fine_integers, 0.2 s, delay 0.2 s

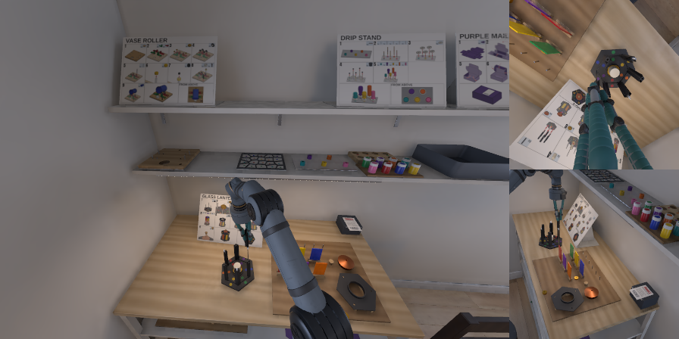R 620 237 228, 2 -14 -99, -99 17 -4, 18. Base. Camera 31 173 918, 88 5 -47, 5 -100 0
62033,23707,22763,19717,-23380,1869,1799,0,0,0

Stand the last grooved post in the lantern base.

62033,23709,22165,19712,-23383,1875,912,-1,0,0
